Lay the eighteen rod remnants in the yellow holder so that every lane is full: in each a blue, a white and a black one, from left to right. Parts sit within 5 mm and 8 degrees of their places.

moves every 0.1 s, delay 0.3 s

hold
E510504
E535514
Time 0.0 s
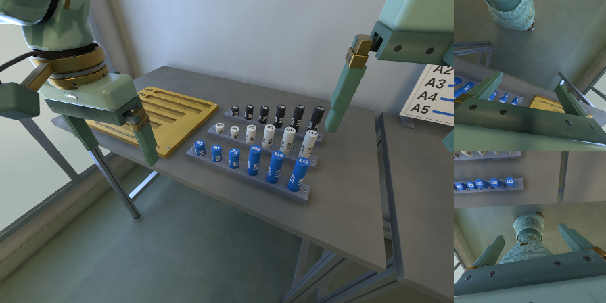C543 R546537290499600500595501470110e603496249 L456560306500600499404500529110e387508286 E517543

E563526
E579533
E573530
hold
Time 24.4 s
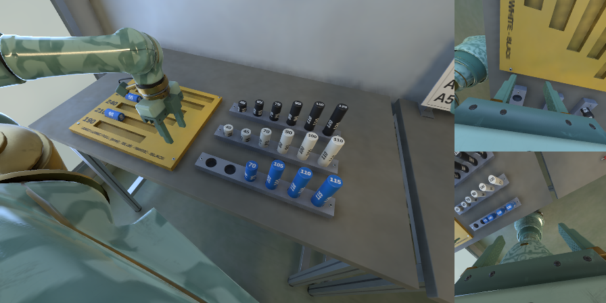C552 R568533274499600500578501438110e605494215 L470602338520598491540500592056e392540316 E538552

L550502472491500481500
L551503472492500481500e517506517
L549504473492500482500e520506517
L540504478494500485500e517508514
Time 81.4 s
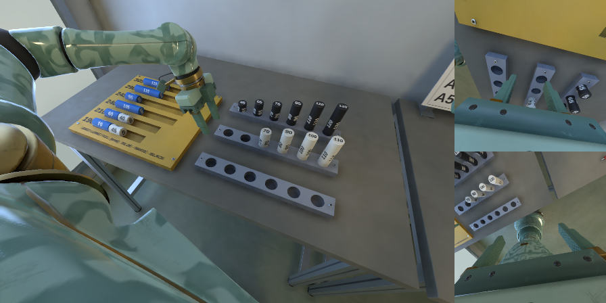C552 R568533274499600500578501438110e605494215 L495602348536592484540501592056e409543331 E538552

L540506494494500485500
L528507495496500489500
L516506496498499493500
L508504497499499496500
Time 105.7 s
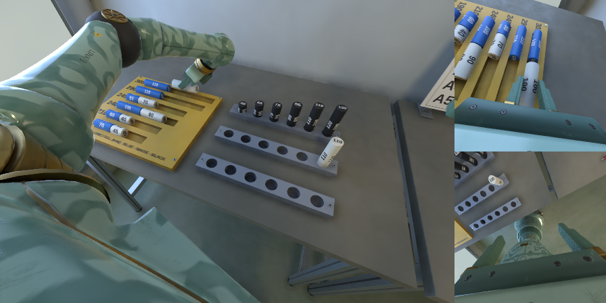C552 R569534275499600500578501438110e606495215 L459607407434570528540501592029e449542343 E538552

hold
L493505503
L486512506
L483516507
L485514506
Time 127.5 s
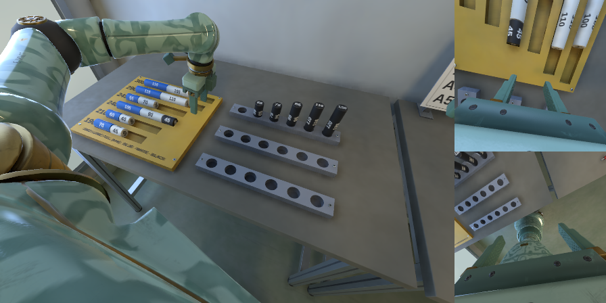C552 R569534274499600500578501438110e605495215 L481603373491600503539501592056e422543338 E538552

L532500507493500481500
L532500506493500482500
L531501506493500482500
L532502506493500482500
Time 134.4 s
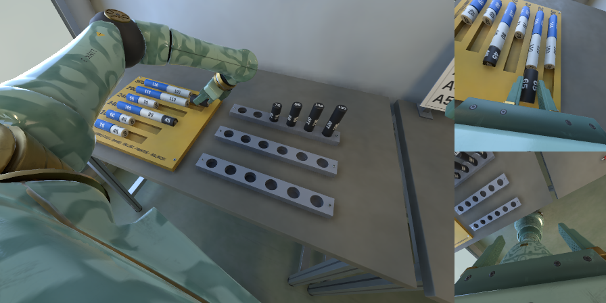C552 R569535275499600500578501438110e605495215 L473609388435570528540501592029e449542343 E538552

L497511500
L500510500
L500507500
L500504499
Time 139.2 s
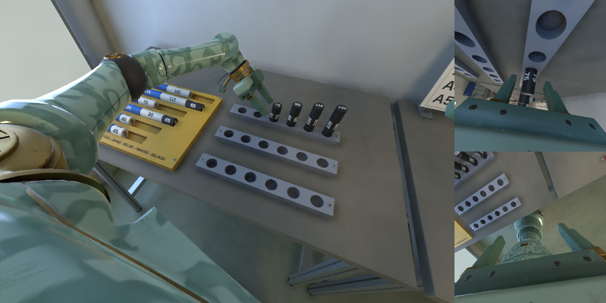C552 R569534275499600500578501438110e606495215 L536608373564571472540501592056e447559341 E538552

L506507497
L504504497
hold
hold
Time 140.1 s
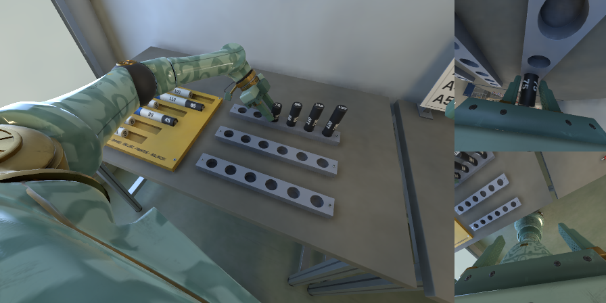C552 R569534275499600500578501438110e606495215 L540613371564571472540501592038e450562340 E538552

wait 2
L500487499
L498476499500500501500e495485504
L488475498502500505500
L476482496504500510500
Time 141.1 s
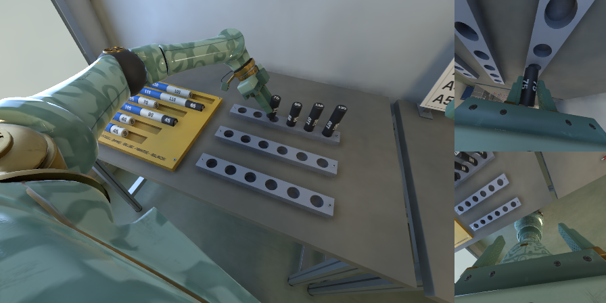C552 R569535275499600500578501438110e606495215 L533604371557578475539501592029e442553342 E538552

L453498489507500518500
L453499489507500518500
L453499489507500519500
L452499489507501519500
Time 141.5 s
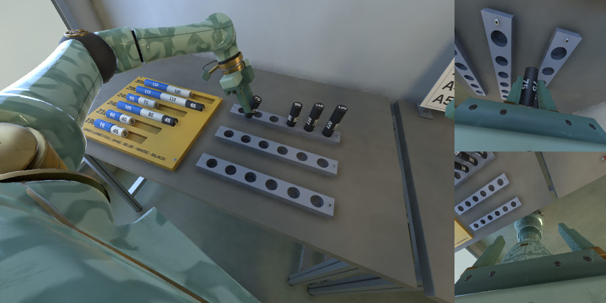C552 R569535275499600500578501438110e606495215 L514602367536592484540500592029e429546340 E538552

L453499489507501518500
L453500489507500518500
L453500488507500518500
L453500488507500519500
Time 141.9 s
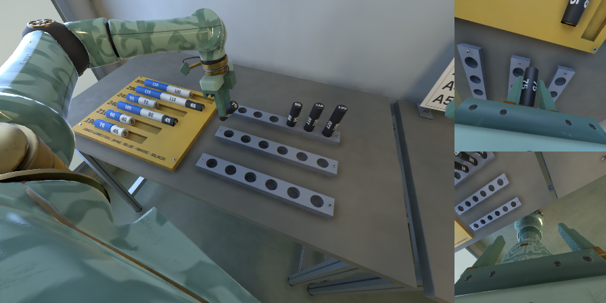C552 R569535275499600500578501438110e606495215 L494602362511599495540500592029e420542337 E538552

L453501488507500519500
L454501489507500519500
L454501489507500518500
L454501489507500518500
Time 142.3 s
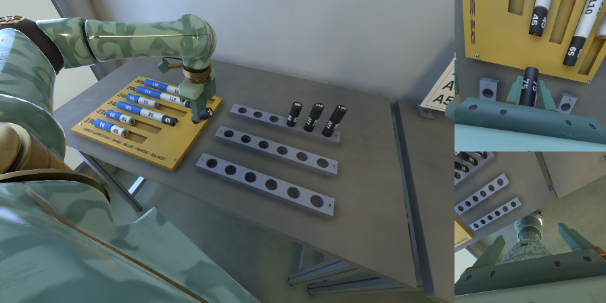C552 R569535275499600500578501438110e606495215 L472602357482598507540500592029e413541333 E538552

L454502488507500519500
L454503488507500519500
L454504490507500518500
L455504491507500518500
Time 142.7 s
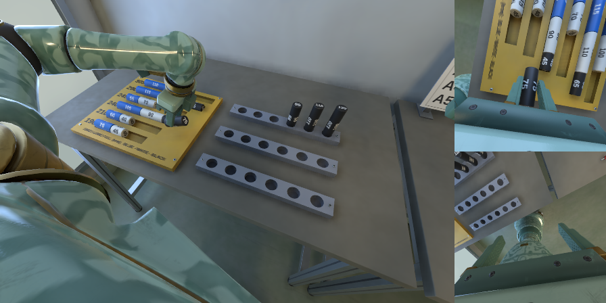C552 R569535275499600500578501438110e606495215 L456602353462591516540501592029e406541329 E538552

L463504494506500515500
L473505497505500511500
L484504499503500507500
L492502500501500504500
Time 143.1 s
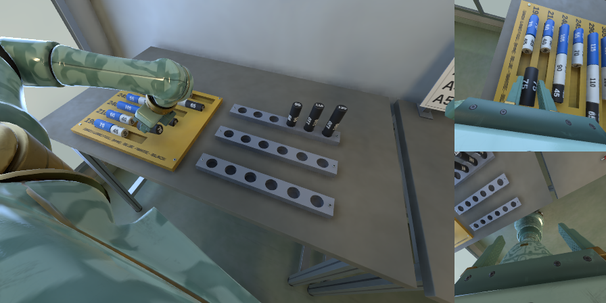C552 R569535275499600500578501438110e606495215 L437604349441577525540501592029e401543324 E538552

L497501500
hold
hold
hold
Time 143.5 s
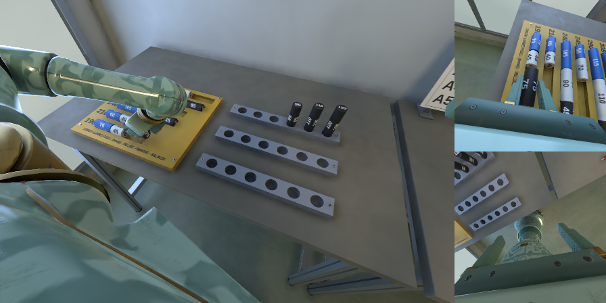C552 R569535275499600500578501438110e606495215 L431605349434570527540501592029e400543324 E538552

L500499500
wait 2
L493504503501500500500
L487508506
L485509506
L487508505
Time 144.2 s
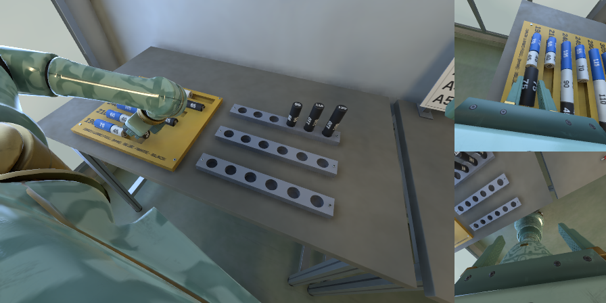C552 R569535275499600500578501438110e605495215 L429607350434570528540501592029e399543323 E538552

L492510503
L497512501
L500512500
L500509499
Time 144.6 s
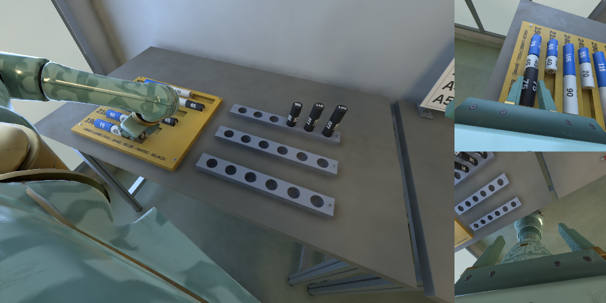C552 R569535275499600500578501438110e606495215 L425610352434570528540501592029e396544321 E538552

L500504499
L500501499
hold
hold
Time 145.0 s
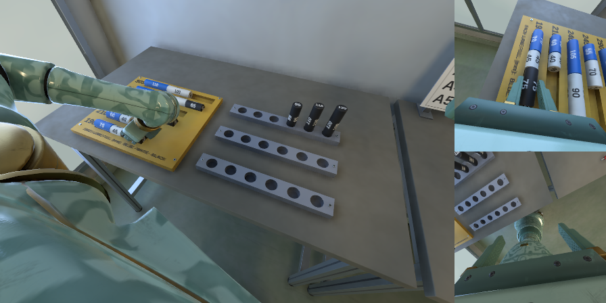C552 R569535275499600500578501438110e606495215 L425614352434570528540501592029e398545322 E538552

L500499500500500500513
hold
hold
hold
hold
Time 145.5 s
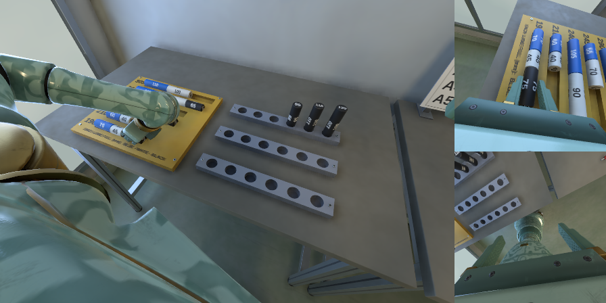C552 R569535275499600500578501438110e606495215 L425614352434570528540501592042e398545322 E538552

hold
L501489499499500496500
L505479498497500492514
L519475500495500488500
L536479502493500485500
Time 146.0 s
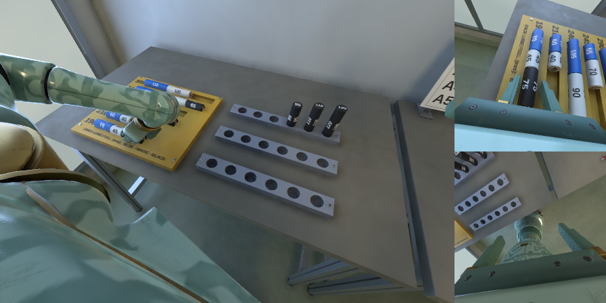C552 R569535275499600500578501438110e606495215 L425613352436571528540500592042e396544320 E538552

L548484506493500483500
L553487508493500483500
L555489508492500482500e522491521
L556491508492500482500e523491519
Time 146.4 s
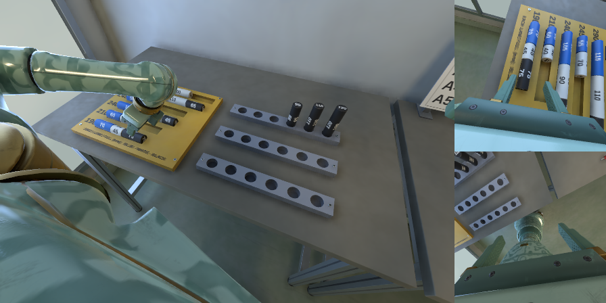C552 R569535275499600500578501438110e606495215 L438604353452585521540500592056e397542321 E538552

L556492509493500482500
L556495508492500481500
L556496508492500481500
L556497509493500481500
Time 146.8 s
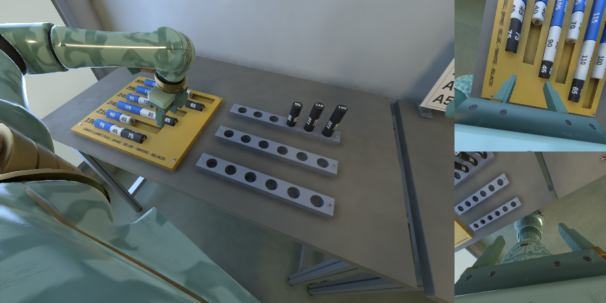C552 R569534275500600500578501438110e606495215 L461600356474596510540501592056e407539329 E538552

L556497509493500481500
L556498509493500481500
L557499509493500481500
L557500509493500481500
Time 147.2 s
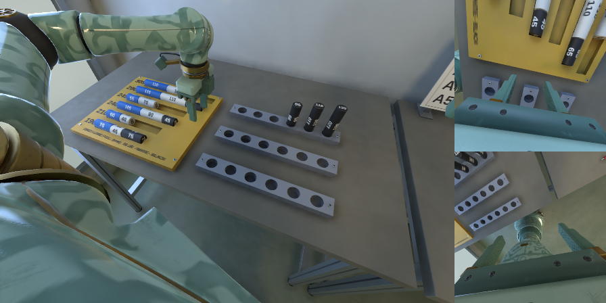C552 R569534275500600500578501438110e606495215 L488599360504600497540501592056e417539335 E538552

L557502509493500481500e528507510
L557503509493500481500
L556503509493500482500
L556505508493500482500
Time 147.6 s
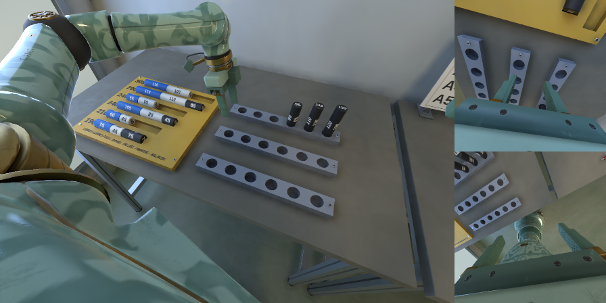C552 R569534274500600500578500438110e605495215 L512599364529595486540501592056e429541340 E538552

L557507507493500481500
L555509507493499482500
L545510504494499485500
L532510501496499489500
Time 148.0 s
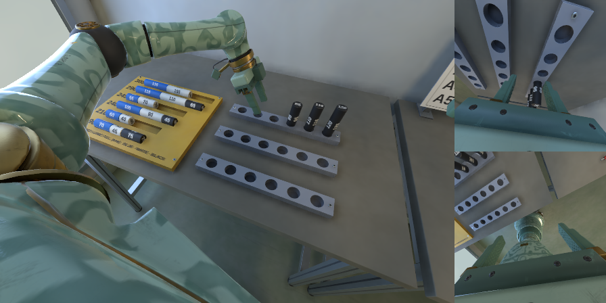C552 R569534274500600500578501438110e605495215 L533600367550584477541501591056e444548343 E538552

L518508500498499493500
L508505499499499496500
L503502499
hold
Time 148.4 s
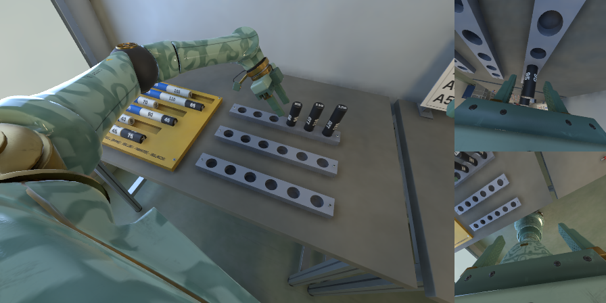C552 R569534274499600500578501438110e605495215 L548604368563573472540501592056e454555342 E538552

hold
hold
hold
hold
L504506498
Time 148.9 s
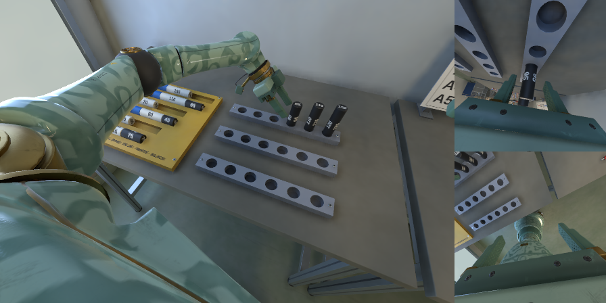C552 R569534274499600500578501438110e605495215 L549604368564572472539501592056e454556342 E538552

L508511496500501500500
L509513495
L508511496500500500482
L506507497
L503503498
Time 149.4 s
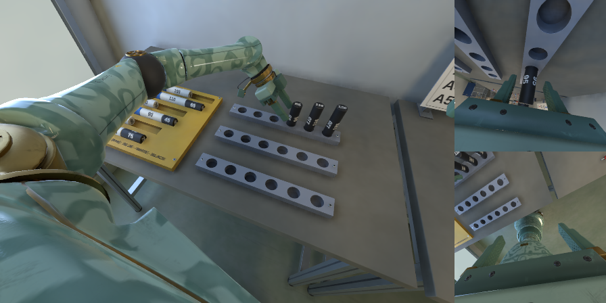C552 R569534274499600500578501438110e605495215 L551608366564572471540501592056e457558341 E538552

L501501499
hold
hold
L499499500500500500462
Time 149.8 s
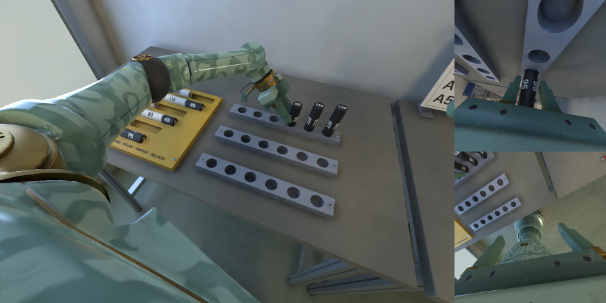C552 R569534274499600500578501438110e605495215 L553610366564572471540501592038e459560341 E538552

hold
hold
L500499499
hold
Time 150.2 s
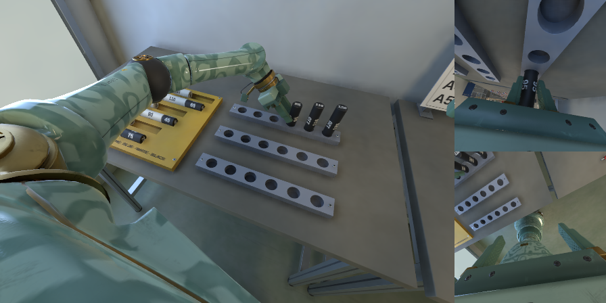C552 R569534274499600500578501438110e605495215 L553610366564572471540501592029e459560341 E538552

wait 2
L500487500
L499476500501500501500e497483504
L493474503502500505500
L485480506504500509500
L477486510506500514500
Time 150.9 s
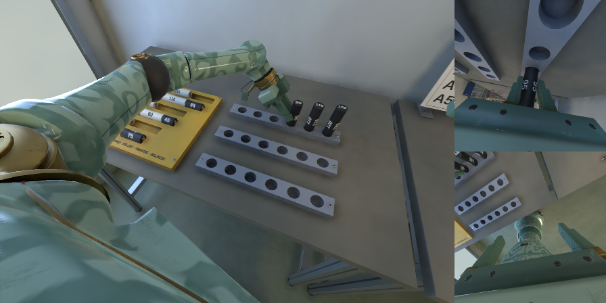C552 R569534275499600500578501438110e605495215 L552604366563573472540501592029e458557341 E538552

L471489512507501517500
L469492513507501518500
L468494514507500518500
L468495514508500518500
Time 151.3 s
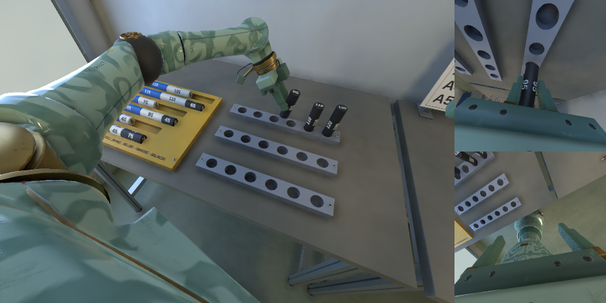C552 R569534275499600500578501438110e605495215 L544600370549584478540501592029e456548343 E538552

L468496514508500518500
L468498514508500518500
L468500514508500518500
L468501514507500518500e503489499
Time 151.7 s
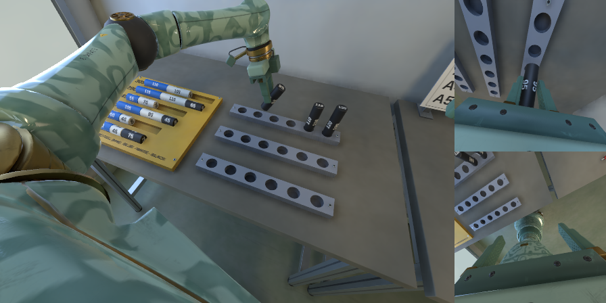C552 R569534275499600500578501438110e606495215 L529598377523597489540501592029e456541343 E538552

L468501514507500518500e504488499
L468501514508501518500
L469502513508501518500
L470503513508500518500
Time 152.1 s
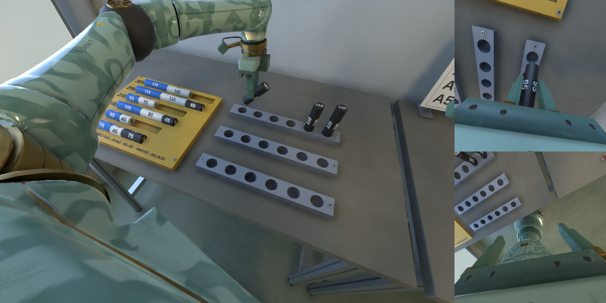C552 R569534275499600500578501438110e605495215 L518598382501600498540501592029e457536343 E538552

L469504513508500518500
L469505514508500518500
L470506513507500518500
L470506513507500518500
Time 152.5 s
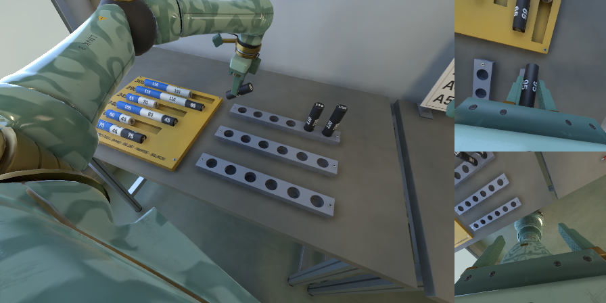C552 R569534274499600500578501438110e605495215 L505599388476597510540501592029e458535343 E538552

L470507513508500518500
L470509512508500518500
L473510511508500517500
L478508509506501514500
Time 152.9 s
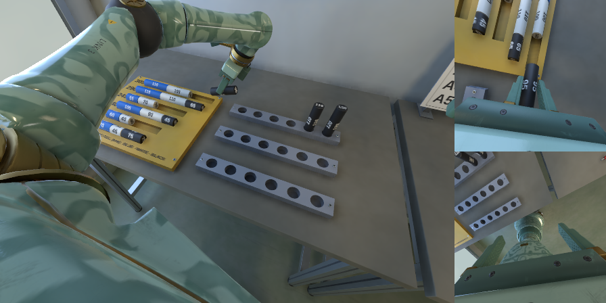C552 R569534274499600500578501438110e605495215 L492602394452586520540501592029e460537343 E538552

L484506507504501510500
L490504504503500506500
L495502501502500503500
hold
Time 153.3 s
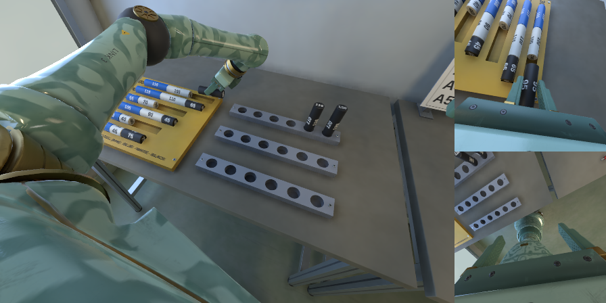C552 R569534274499600500578501438110e605495215 L482606398436572527540501591029e463541343 E538552

hold
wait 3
L492503503
L485507506500499500500
L482508507
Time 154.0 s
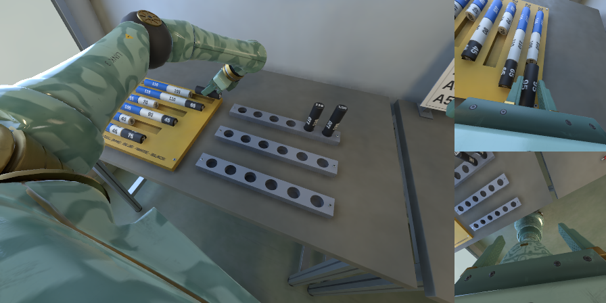C552 R569534274499600500578501438110e605495215 L481607398434570528540501591029e463541343 E538552

L485506506
L491508502
L496510500e502503500
L499509500
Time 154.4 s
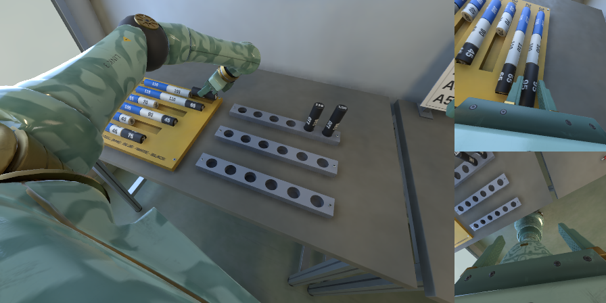C552 R569534274499600500578501438110e606495215 L476610401434570528539501592029e460543343 E538552

L500506500
L500504499
hold
hold
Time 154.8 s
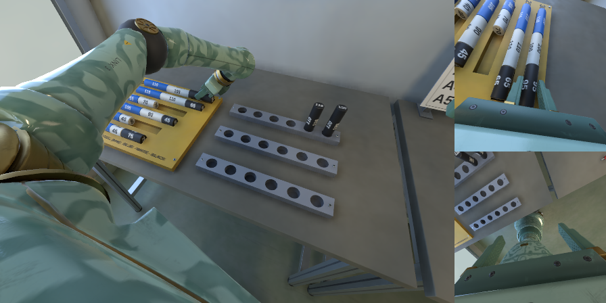C552 R569534275499600500578501438110e605495215 L474614401434570528539501592029e460545343 E538552

hold
L500499500500500500513
hold
hold
hold
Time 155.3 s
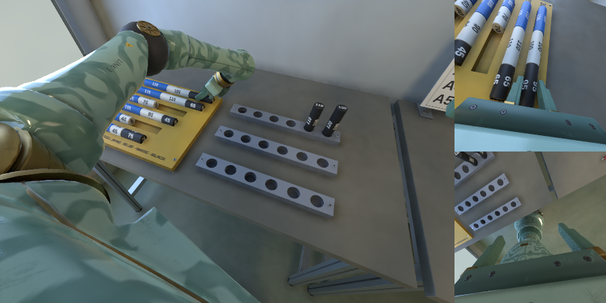C552 R569534275499600500578501438110e605495215 L474614401434570528540501592029e461545343 E538552

hold
hold
L501489499498500496500
L504478498496500491514
L513476494495500487500
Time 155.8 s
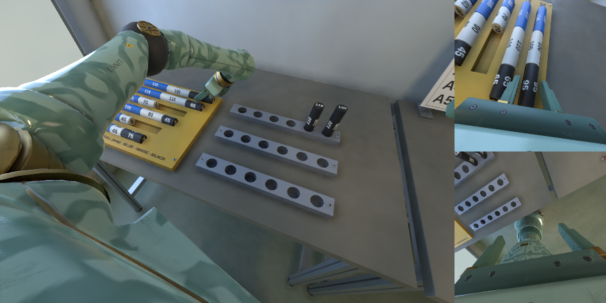C552 R569534275499600500578501438110e606495215 L474614401434570528540501592042e461545343 E538552

L524482488494500485500
L533487485493499484500
L537490484492499483500
L538492483492500482500
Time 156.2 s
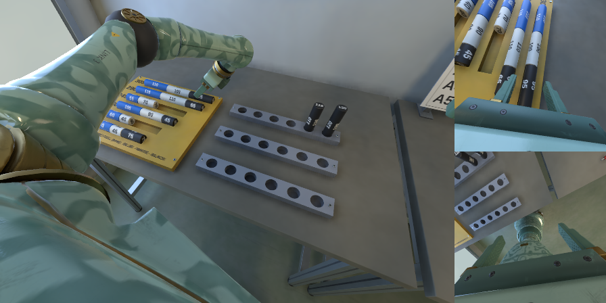C552 R569534275499600500578501438110e606495215 L478607400445580524540501592056e455539343 E538552

L538493482492500482500
L538494482492500482500
L539495483492500481500
L539496483493500481500e500498500
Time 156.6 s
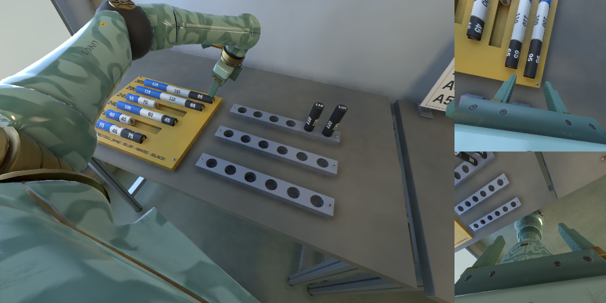C552 R569534275499600500578501438110e605495215 L494603393466593514540501592056e455537343 E538552

L539496482493500482500
L540496482492500482500
L540497482492500482500
L539498482492500481500
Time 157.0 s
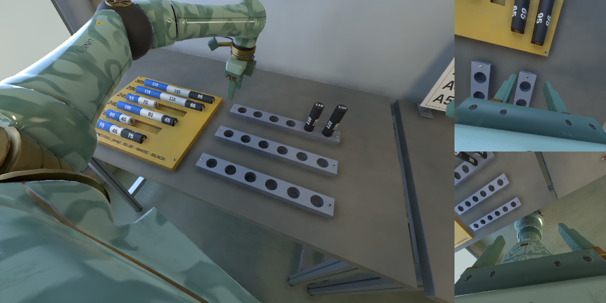C552 R569534275499600500578501438110e606495215 L510601385492600503540501592056e456536343 E538552

L539497482492499481500
L540498482492499482500
L541498482493500482500
L541499482493500481500
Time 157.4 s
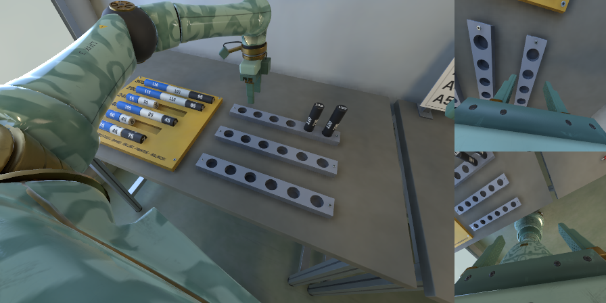C552 R569534275499600500578501438110e605495215 L527600378517598491540501592056e457540343 E538552

L540500481492500481500
L540502481492500482500e508516497
L539503482493500482500
L532505486494500485500
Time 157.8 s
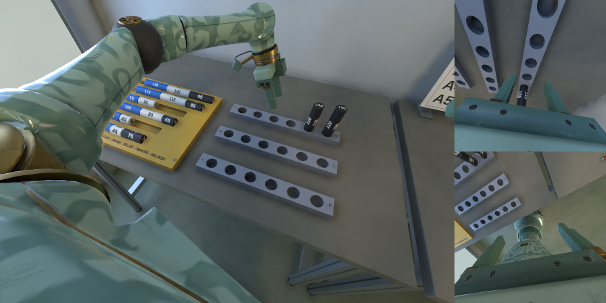C552 R569534275499600500578501438110e605495215 L544599370542589481539501592056e460547343 E538552

L523506490496500489500
L513505494498499493500
L506503496499499496500
hold
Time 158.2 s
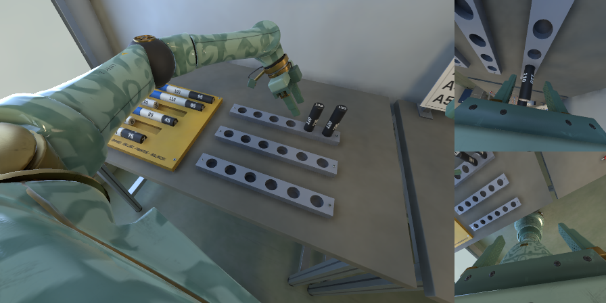C552 R569534275499600500578501438110e605495215 L559601364560575473540501592056e464553341 E538552

hold
L500500500
hold
hold
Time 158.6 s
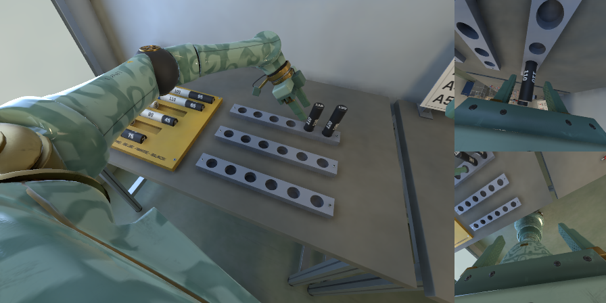C552 R569534275499600500578501438110e606495215 L561602363564571472539501592056e464555341 E538552

hold
L504506497500501500500
L509512494
L512514493
L510512495500500500482
L507508496
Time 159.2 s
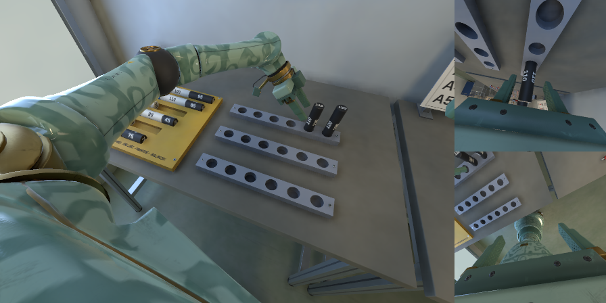C552 R569534275499600500578501438110e606495215 L563604362564571472540501592056e466557340 E538552

L503504498
L501501499
L500500499
L500500499500500500462
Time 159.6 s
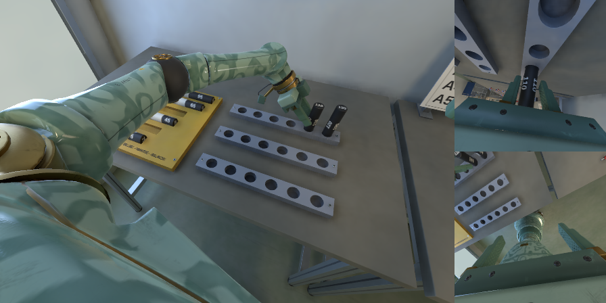C552 R569534275499600500578501438110e605495215 L566608360564571471540501592038e470559339 E538552

hold
hold
hold
hold
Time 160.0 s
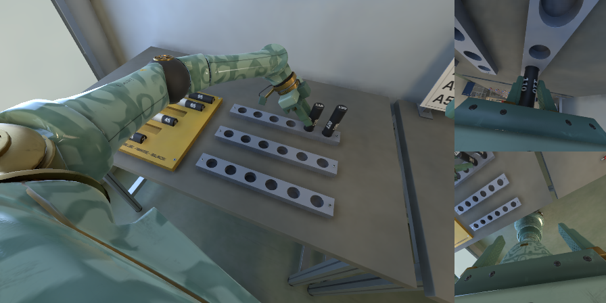C552 R569534275499600500578501438110e606495215 L566609360564571471540501592029e470559339 E538552

hold
L500487500
L498476500500500501500
L486472500502500505500e488477508
L472476500504500510500
L458480501506501514500
L449484501507501516500
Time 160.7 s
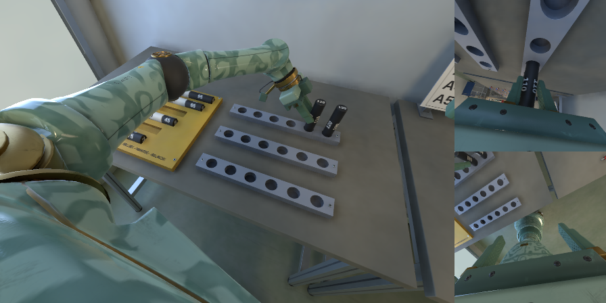C552 R569534275499600500578501438110e605495215 L566603360563572472540501592029e467554341 E538552

L444488500507500517500
L443491499507500518500
L442493499507501519500e471476499
L443494499507501519500
